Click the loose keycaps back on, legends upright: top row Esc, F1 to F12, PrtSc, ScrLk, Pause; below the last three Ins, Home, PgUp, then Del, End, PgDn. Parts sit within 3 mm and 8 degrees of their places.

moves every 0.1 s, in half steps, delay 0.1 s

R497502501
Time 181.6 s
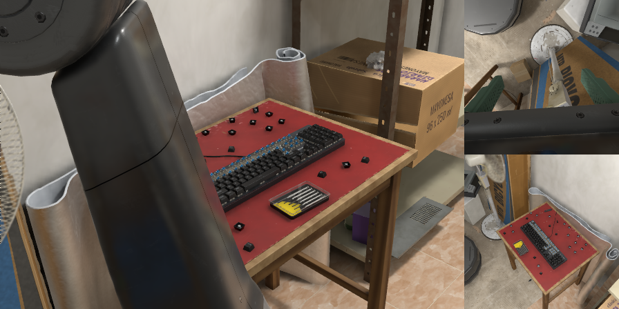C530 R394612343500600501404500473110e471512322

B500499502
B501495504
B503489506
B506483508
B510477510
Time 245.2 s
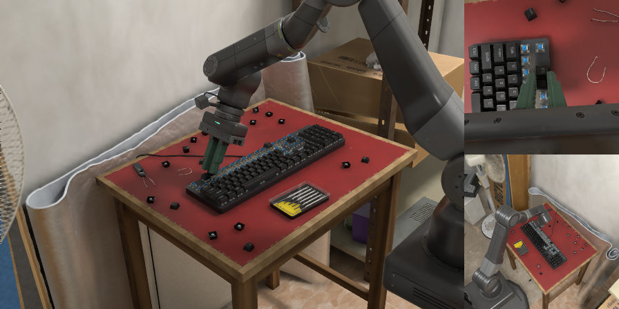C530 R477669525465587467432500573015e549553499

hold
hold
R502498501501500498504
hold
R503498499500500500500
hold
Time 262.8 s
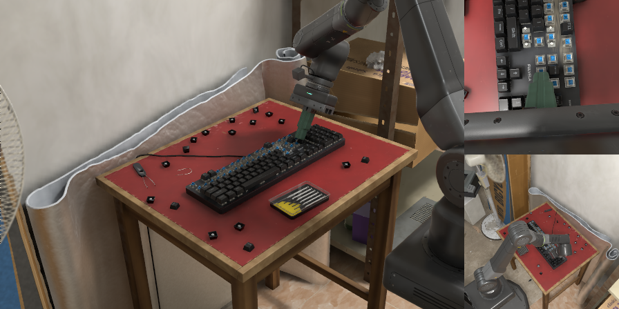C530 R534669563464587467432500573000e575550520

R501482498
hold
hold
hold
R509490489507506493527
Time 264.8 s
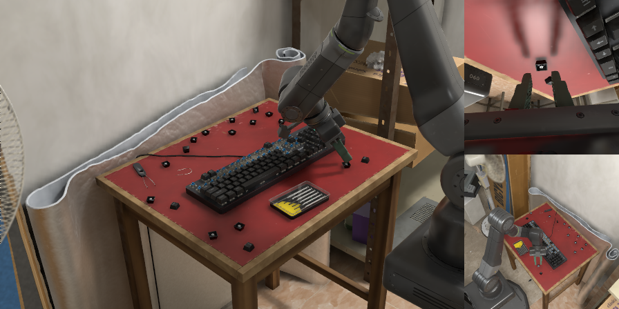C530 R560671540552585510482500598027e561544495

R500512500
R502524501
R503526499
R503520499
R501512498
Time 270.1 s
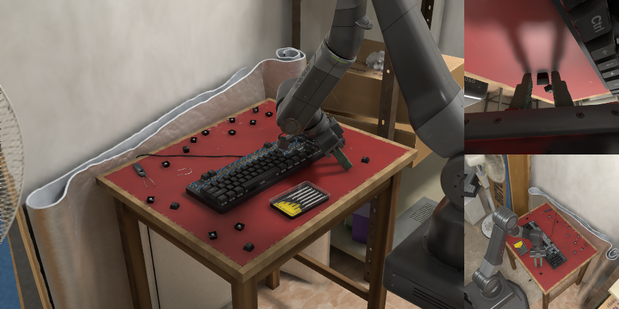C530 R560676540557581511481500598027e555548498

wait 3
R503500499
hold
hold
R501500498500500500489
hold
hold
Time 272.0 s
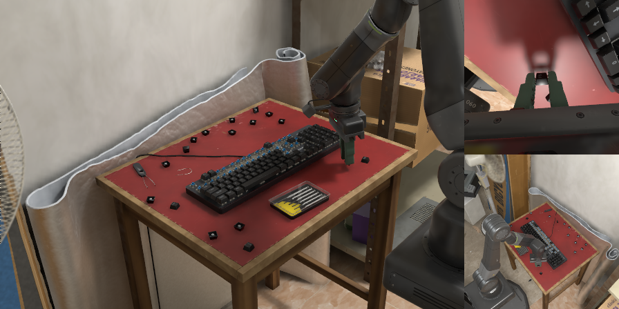C530 R561674540497600499481501598018e581537494

R502500501488500569500
R497500501487500566500
R496502499488500564500
R497506501490498563500
R499508502492498548500
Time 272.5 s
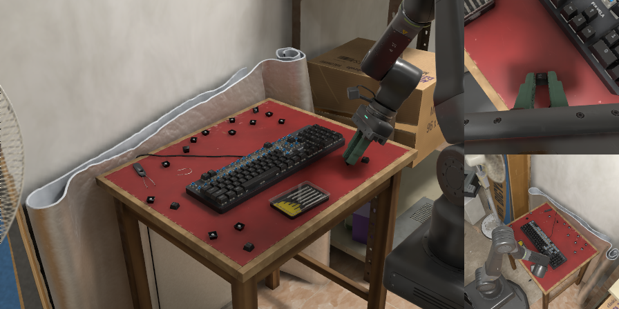C530 R561675540441580488481500598018e595541511

R497508501496500528500
R498504496498500513500
R499502497
hold
hold
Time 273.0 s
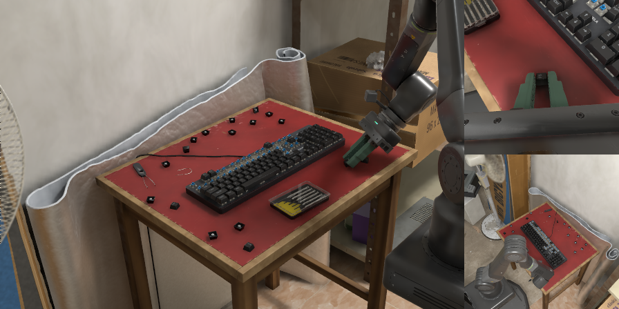C530 R561676541430571487481500598018e598544519

hold
hold
R499500497
R498500496
hold
R499498497
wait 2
R499500497500500500509
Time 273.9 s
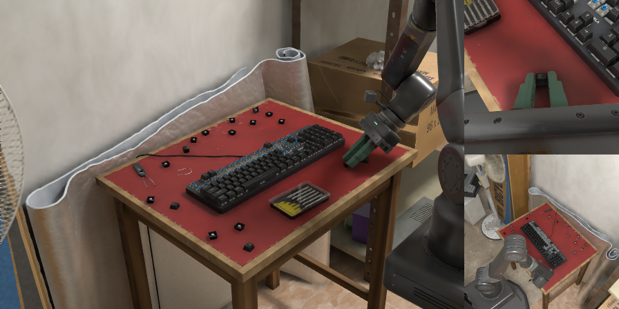C530 R561676540431571487481500598018e598544519

hold
hold
R500498500
hold
hold
R495500497503498485500
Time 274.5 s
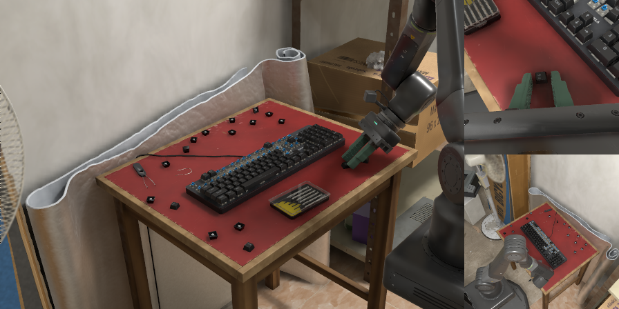C530 R561676540431571487481500598027e598544519

R490500493507496468500
R486498493508494462500
R487498494506494466500
R492498497504498479500
R497498498503500492500
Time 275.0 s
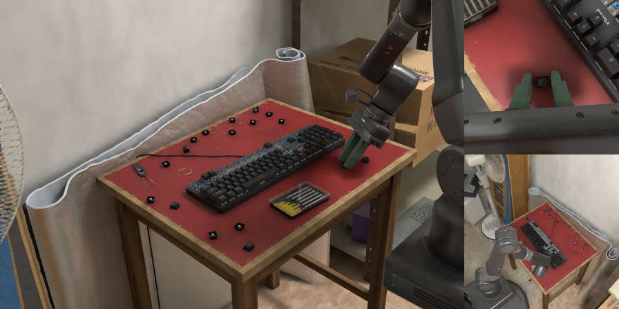C530 R558676539452587488477501597027e590539506

hold
hold
R500500500500500500486
hold
hold
hold
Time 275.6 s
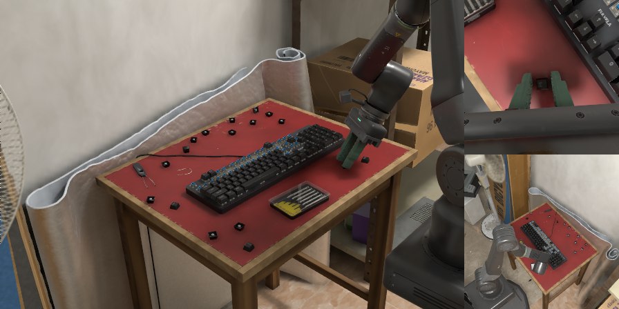C530 R558676539453588489477500597015e589539506

hold
hold
R501496498
R501490498
R497480498500492500500
R487472498500478500500
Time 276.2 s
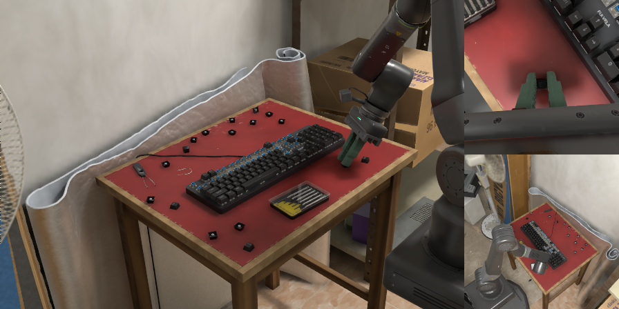C530 R558674539454588488475500597015e590538504

R474468499500462500500
R462466499500444500500
R458470498500432500500
R455474499500430500500
R455478499502430501500
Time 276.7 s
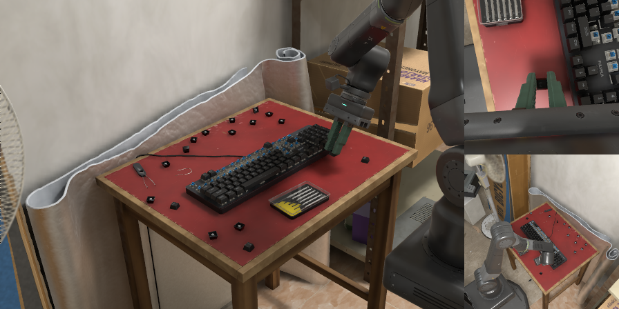C530 R549666539466588467431500572015e584539504

R456482497501428503500
R456484497499430502500
R456486497500430500500
R456488497500430500500
R456488497500430500500
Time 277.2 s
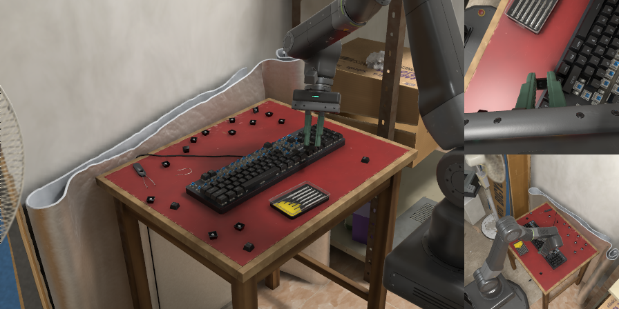C530 R537662539493588452401500515015e571545507

R456490497500430500500
R456490497500430500500
R456492497500430500500
R458494498502430501500
R458496498502430501500
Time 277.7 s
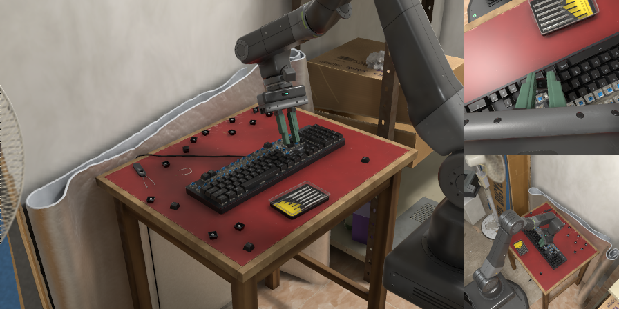C530 R525659539524588458413500451015e556551506

R458494498500430500500
R458496498500430500500
R458498498500430500500
R458500498500430500500
R458500498500428500500
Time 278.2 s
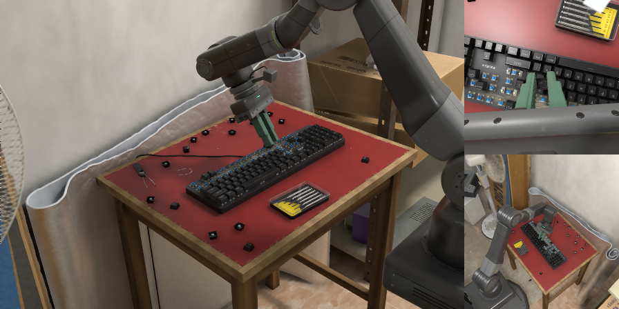C530 R513659539545587481461500408015e544556499

R458502498501428503500
R458504498501430503500
R460506500500430500500
R460508500500430500500
R460512500502430501500
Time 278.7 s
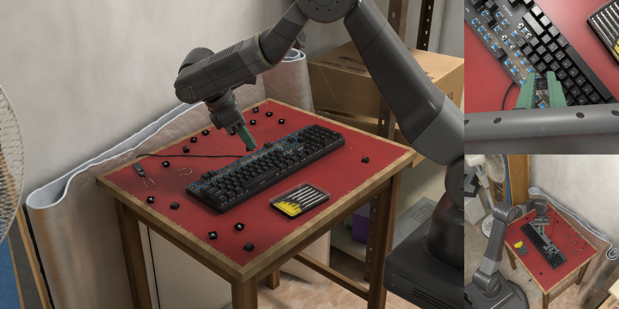C530 R501660539547588512526499403015e538558490

R458516501502430501500
R464522500500440500500
R474526499500456500500
R487520498501474503500
R496508499
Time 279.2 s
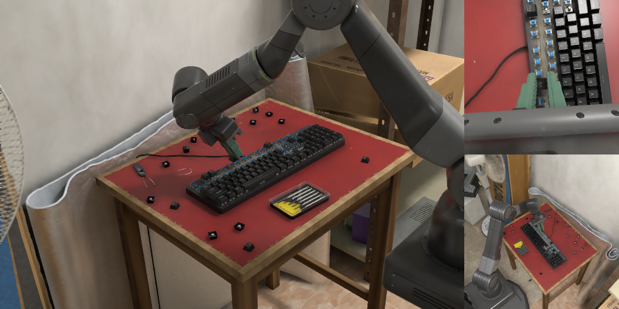C530 R492666539536587532567500426014e535559485

hold
hold
R503500499500500500500
hold
hold
R506498502
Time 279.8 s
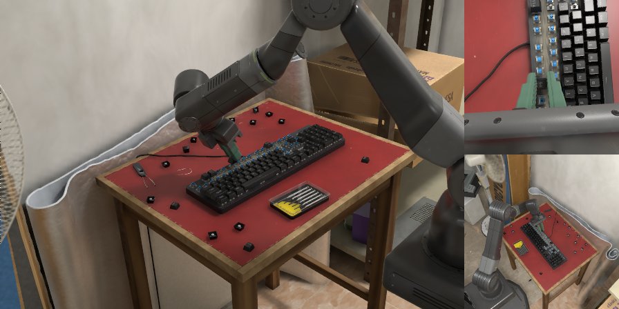C530 R492666539535588533568500427014e535559485

hold
R503498502
hold
hold
R502502501
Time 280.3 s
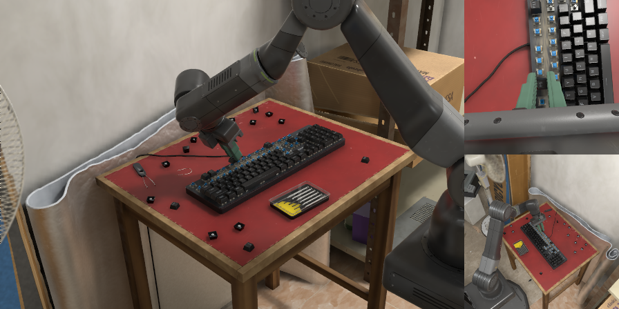C530 R492666539535588533568500427014e536559486

R501506503
R499508502
R499510502
R502508501
R503506499
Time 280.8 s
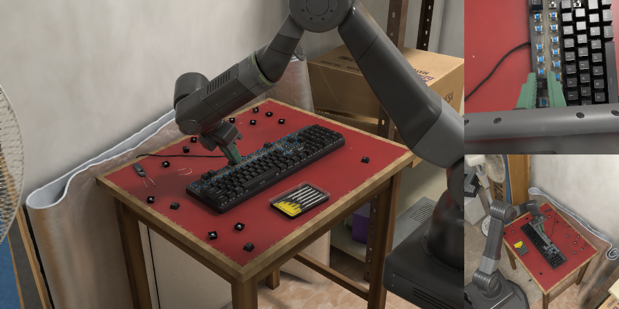C530 R492669540535588533568500427014e534560486

R503502499
hold
hold
R502498501500498500504
hold
R503496499500500500500
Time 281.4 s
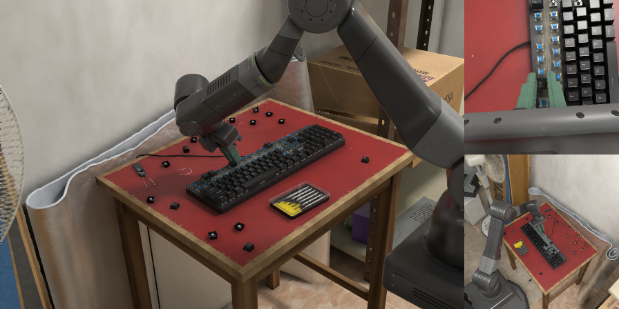C530 R492669540535588533568500427014e534560486

R503494499
R503490499
R503488499
R503490499
hold
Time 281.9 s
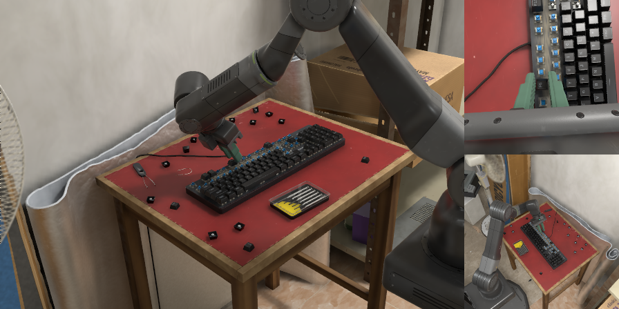C530 R492667539535588533568500427018e535559486

hold
hold
R503498499500500500482
hold
hold
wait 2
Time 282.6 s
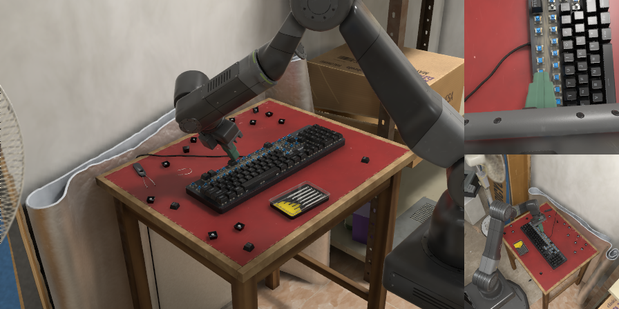C530 R492667539535588533568500427000e535559486

hold
R500502500
R500506500
R503512499
R503518499
R503520499
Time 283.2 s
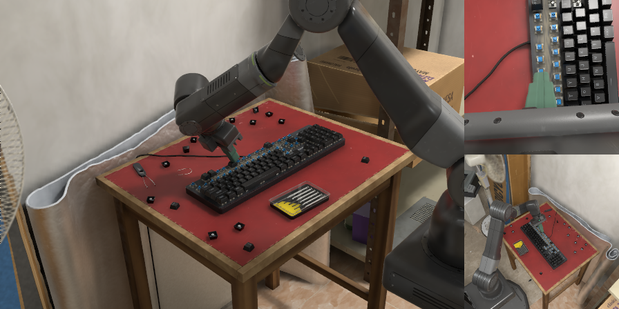C530 R492669539535587533568500427000e534560486

R503524499
R503518499
R503508499
R503498499
R503486499
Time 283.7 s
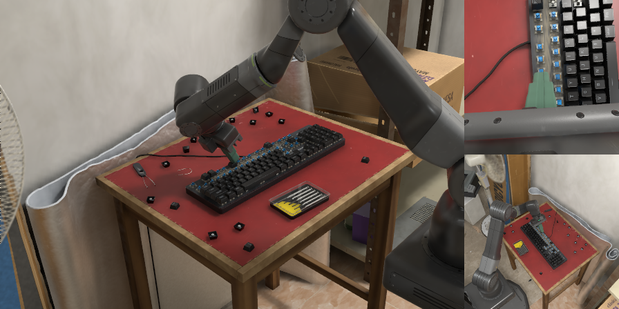C530 R492669539536587533568500427000e534560486

R503482499
R503486499
hold
hold
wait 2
R489494512500486500527
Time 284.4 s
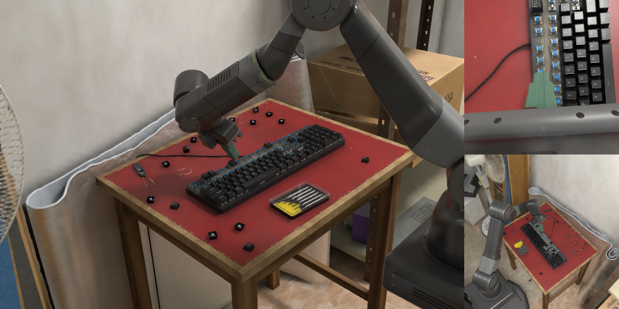C530 R492667539536588533568500427000e535559486

R475490524500470500500
R459492540501454503500
R446496553501442503500
R440498558500434500500
R438502557500432500500
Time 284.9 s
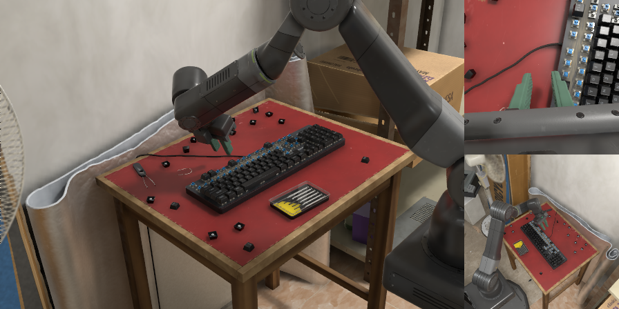C530 R482666549521588543590500457027e534560488

R440504558502432501500
R439508560501432503500
R437512559501432503500
R441514557501436503500
R453516546502448501500
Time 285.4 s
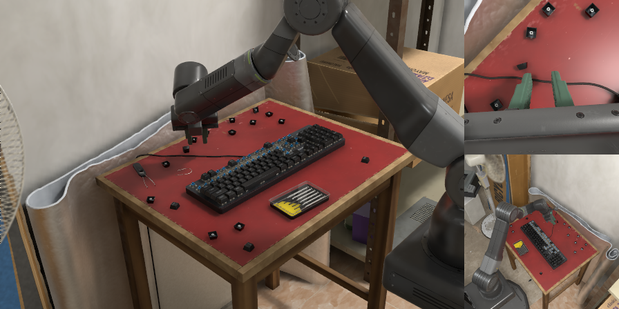C530 R465668564492588547598500518027e533565496

R466514533502462501500
R482508517501478503500
hold
hold
hold
